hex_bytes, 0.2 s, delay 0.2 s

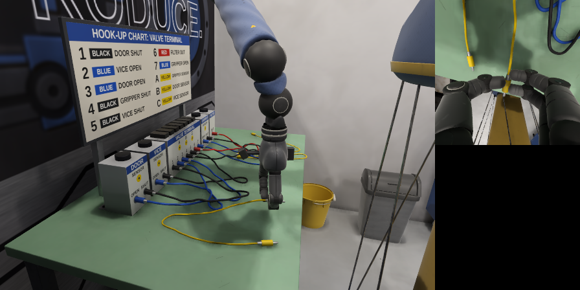R 140 376 610, 3 100 -1, 5 1 100, 4, tips 0 -15 157, 15 12 159, -15 12 160. Base. Camera 1287, 0 33 94, 100 0 0

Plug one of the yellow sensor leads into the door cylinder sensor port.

8EE81171E812801A60FFF800800800800800800800800800800800800
